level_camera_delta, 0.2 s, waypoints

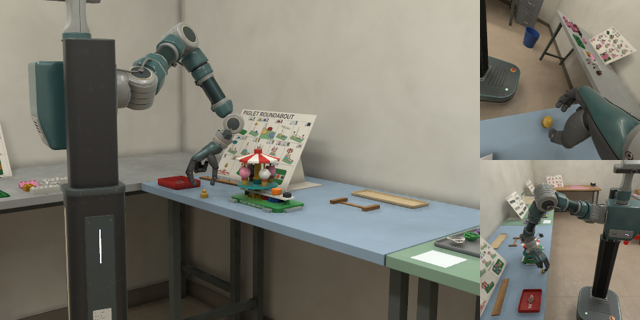R -122 369 1947, 1 100 1, -100 1 2, 44, tips 15 17 124, 24 76 125, 6 76 125, -10 40 66, -21 39 59. Base. Camera 424, 0 15 99, 100 0 0

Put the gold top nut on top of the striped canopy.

R502516499500500500495t500503500i500499500m500499500r500500500l500500499 B500500500
